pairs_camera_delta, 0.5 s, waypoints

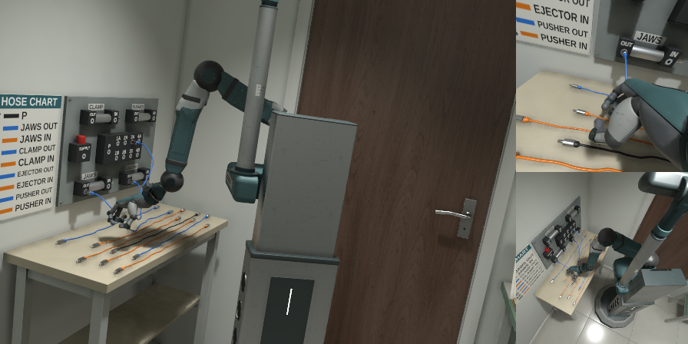R -460 180 1678, -39 88 -27, -83 -21 52, 12, tips 17 28 106, 17 66 108, 6 43 74. Base. Camera 602, 15 -97 -18

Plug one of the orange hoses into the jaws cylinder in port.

position x=-33 y=+6 z=+12 rotation rx=+5.2 ry=-3.0 rz=+2.0 grip=+1 thumb thumb_x=+0 thumb_y=+0 thumb_z=+0 index index_x=+0 index_y=+0 index_z=+0 middle middle_x=+0 middle_y=+0 middle_z=-1 | base forward=+0 left=+0 turn_left=-0.1
